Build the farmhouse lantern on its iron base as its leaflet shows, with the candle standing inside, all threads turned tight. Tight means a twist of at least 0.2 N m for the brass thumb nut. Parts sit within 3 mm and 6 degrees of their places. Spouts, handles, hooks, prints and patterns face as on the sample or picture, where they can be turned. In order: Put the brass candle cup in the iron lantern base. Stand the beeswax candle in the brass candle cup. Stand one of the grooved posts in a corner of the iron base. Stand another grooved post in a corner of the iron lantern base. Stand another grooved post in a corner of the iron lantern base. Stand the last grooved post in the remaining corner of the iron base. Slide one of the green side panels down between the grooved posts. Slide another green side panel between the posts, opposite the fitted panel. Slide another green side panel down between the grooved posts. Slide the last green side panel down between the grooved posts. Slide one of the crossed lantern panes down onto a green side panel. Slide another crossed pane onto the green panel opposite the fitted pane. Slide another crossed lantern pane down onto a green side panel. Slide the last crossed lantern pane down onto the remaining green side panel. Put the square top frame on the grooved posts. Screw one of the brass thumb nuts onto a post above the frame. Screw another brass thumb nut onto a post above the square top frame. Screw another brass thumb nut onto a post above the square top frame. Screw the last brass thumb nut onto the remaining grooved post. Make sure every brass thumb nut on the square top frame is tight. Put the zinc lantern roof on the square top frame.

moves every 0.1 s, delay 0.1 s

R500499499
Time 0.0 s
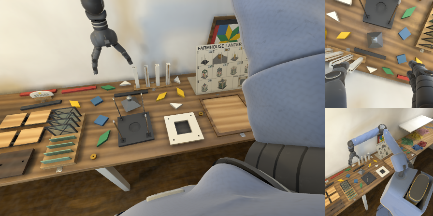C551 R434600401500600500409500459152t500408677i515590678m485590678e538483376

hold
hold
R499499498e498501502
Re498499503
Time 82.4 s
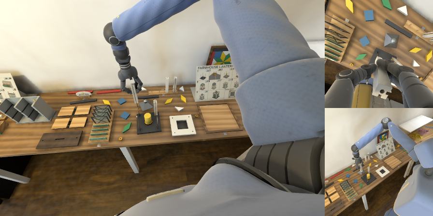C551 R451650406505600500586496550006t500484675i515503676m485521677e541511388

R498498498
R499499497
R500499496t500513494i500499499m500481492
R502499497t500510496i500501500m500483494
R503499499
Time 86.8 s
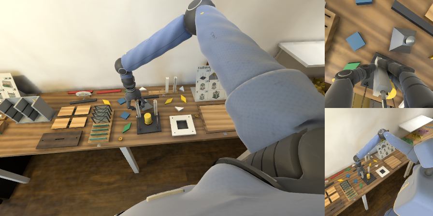C551 R451693406505600500586495550012t500481676i515505677m485524678e535544392

Rt500486500i500525501m500514500
Ri500521501m500509500
Rm500501500
Ri500505500m500497500
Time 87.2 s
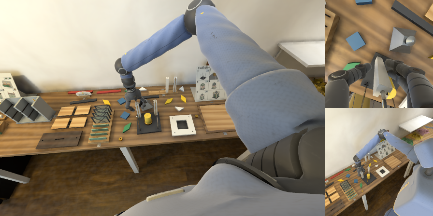C551 R451693405505600500586495551043t500467676i515529678m485537678e535544392

hold
R500496499
R500486498
R500474498
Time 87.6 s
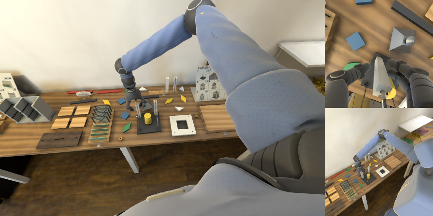C551 R452692406505600500586495551046t500466676i515533678m485534678e535543392

R499459499
R499448499500502500500
R501443501500506500500
R505446506500512499500t500499501e512470496
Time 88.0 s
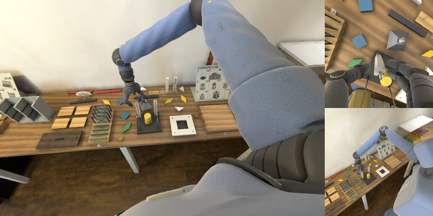C551 R452676405505600501587496549046t500466676i515533678m485534678e540533392

R517464521501521500500
R529483536501529500500
R538496546501531501500
R539499548501531501500
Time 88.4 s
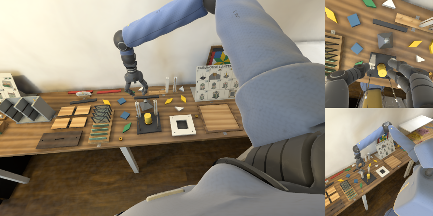C551 R457661413504600501596496528047t500465677i515533678m485534678e550525392

R538500546501531501500
R537500544501530500500e520513501
R538500544502530500500e518511500
R538501546502530500500
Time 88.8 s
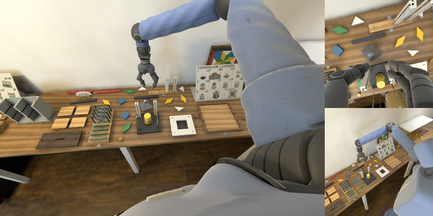C551 R473661433503600499598497480047t500465677i515533678m485534678e562530391

R538502546502530500500
R538502546502530501500
R537503545502530501500
R536503543501529500500
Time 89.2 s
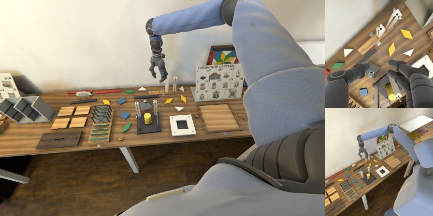C551 R492662457501600499575498434047t500465677i515533678m485534678e569536391

R532505538501526500500
R526508532502521500500
R517513519502513500500
R507515507501506500500
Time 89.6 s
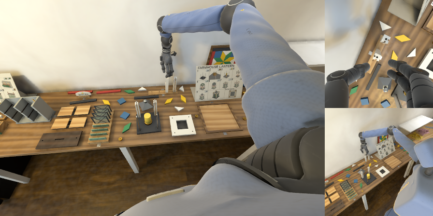C551 R507666475500600499543499410047t500465677i515533678m485534678e569543392

R501510500
hold
hold
hold
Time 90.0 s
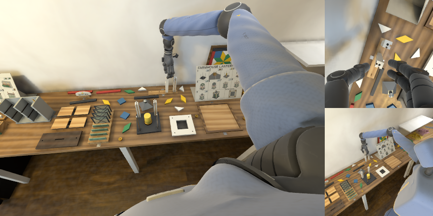C551 R509670477500600499538499408047t500465677i515533678m485534678e568547392

hold
R499507498e489505501
R499517498e488512502
R499526498
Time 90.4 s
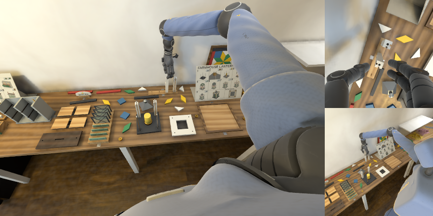C551 R509672477500600500539500408047t500465677i515533678m485534678e567547392

R500531498
R500532498501499500500
R500530498
R500524498
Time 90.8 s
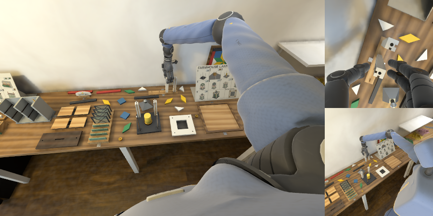C551 R509685477500600500539500408047t500465677i515533678m485534678e564555392

R500516498
R499507498
hold
hold
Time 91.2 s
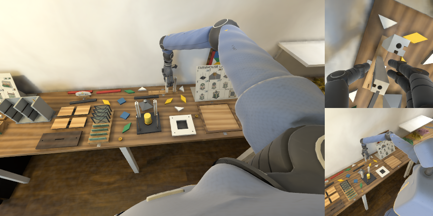C551 R509694477500600500539500408047t500465677i515533678m485534678e563560392

hold
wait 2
Rt500506500i500495500m500495500
hold
Rt500506500i500495500m500495500
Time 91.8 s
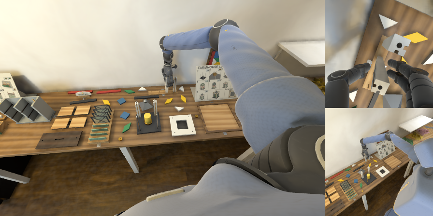C551 R509694477500600500539500408041t500468677i515531678m485531678e563560392

Rt500506500i500495500m500495500
Rt500506500i500495500m500495500
Rt500506500i500495500m500495500
Rt500506500i500495500m500495500
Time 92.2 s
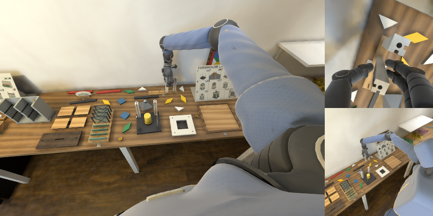C551 R509694477500600500539500408028t500475677i515525678m485525678e563560392

Rt500506500i500495500m500495500
Rt500506500i500495500m500495500
Rt500501500i500495500m500499500
Ri500495500
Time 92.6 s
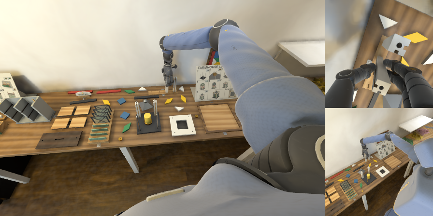C551 R509693477500600500539500408017t500481677i515519678m485522679e563560392

Rt500500499i500495500m500500499
Ri500495500
Ri500495500
Ri500494500
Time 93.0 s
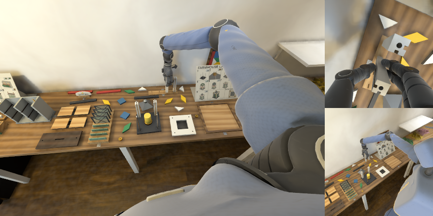C551 R509694477500600500539500408016t500480677i515515678m485522678e563560392

Ri500494500
Rt500503499i500498499m500498500
Rt500508497i500496497m500494498
Rt500513495i500494496m500490497
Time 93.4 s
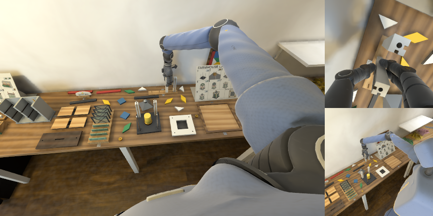C551 R509694477500600500539500408012t500481676i515509678m485522678e563560392

Rt500513495i500493497m500489496
R500492498i500495498m500488496
R500482498m500487496
R500471498
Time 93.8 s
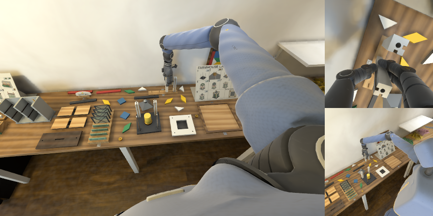C551 R509692477500600500539500408008t500484676i515506676m485522678e563560392

R500463498i500497500
R500455499t500512495i500497499m500486495
R500450498t500514494i500495498m500484494
R498446496t500515494m500483494
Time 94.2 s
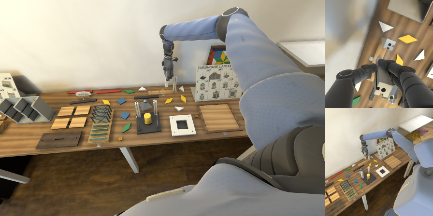C551 R509675477500600501539501408007t500484676i515506676m485522678e568551392

R498443493t500516493i500494497m500482493e503470498
R496446483m500481493e509469496
R494453469499499500500t500516493
R492465456i500495498
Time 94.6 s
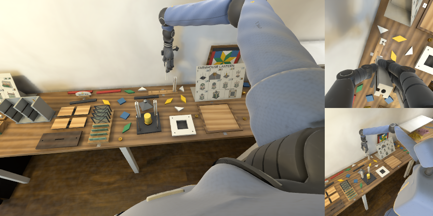C551 R508652472500600501540501408006t500485675i515505676m485522678e574536390

R490477447499499499500e521478492
R489487442e518479492
R488490441499499500500e518488493
R488493440e518497494
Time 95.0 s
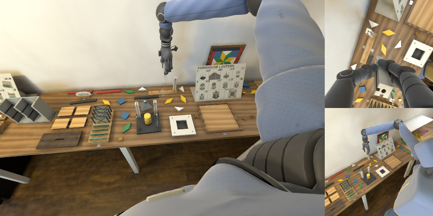C551 R503643450500600502541501409006t500485675i515505676m485522678e586526386

R489494441e516499495
R489495441e512494495
R488496440i500496499m500480493e505486495
R488498439499499500500e503488496
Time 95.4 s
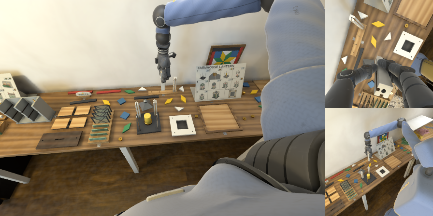C551 R499641424500600502541502409006t500485675i515505676m485522678e594522383

R488499439e503496498
R488501440e501502500
R488502441498499500500e497504502
R489502445e496502502
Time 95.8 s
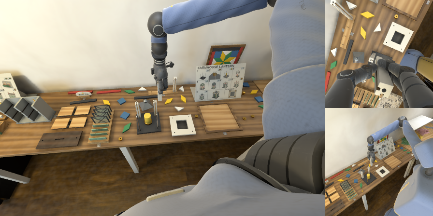C551 R495641399500600502542502409006t500485675i515505676m485522678e595518382

R489502449m500479492
R491505458
R494508473
R497508485t500514494i500498499m500481492
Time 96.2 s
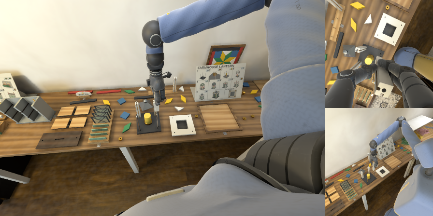C551 R491643380500600501543501410006t500485675i515505676m485522678e592518384

Rt500510496i500501501m500483494
hold
hold
hold
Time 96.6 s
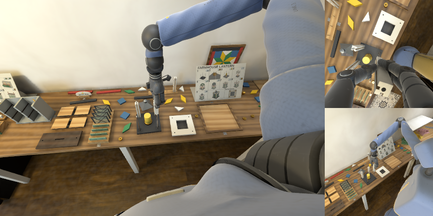C551 R491645377500600500543500410007t500485676i515506677m485522678e591520384

R499500499499499500500
R499502500498499500500
R499504501497499500500
R498504502496498500500
R498504502496499499500
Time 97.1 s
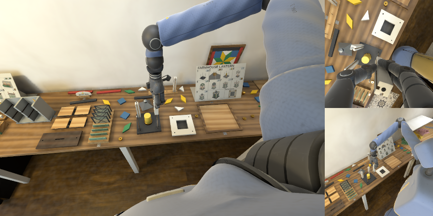C551 R491646378500600498544498410007t500485676i515506677m485522678e591521384

R499504500
R500498498501500500500t500512495i500499499m500482493
hold
R500499498500500500500
